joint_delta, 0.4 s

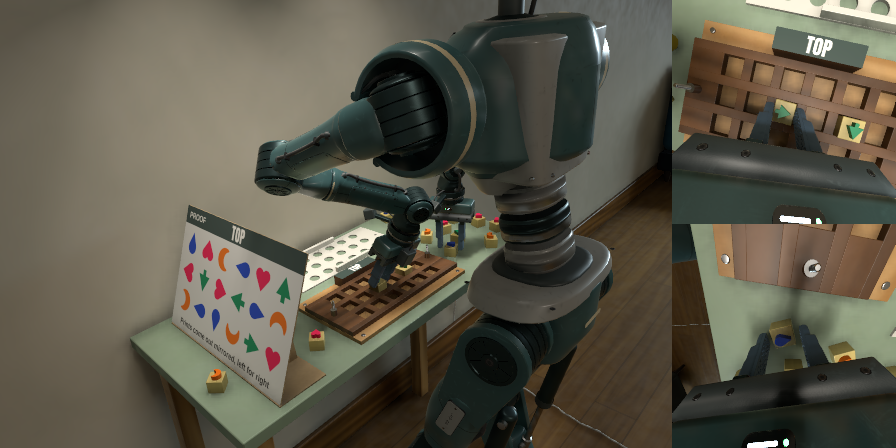R joints 28 58 -69 118 -133 76 129, 299 -242 32, 0 0 -100, 94 35 0, 42. L joints 70 4 -124 108 40 -86 -60, 314 22 46, 41 16 -90, 2 -99 -17, 29. Torso joints 459. Base. Camera -374 764 628, 68 -62 -40, -70 -71 -9

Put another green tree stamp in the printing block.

R495497497492495493498500 L497499497495497504500495 B500500500
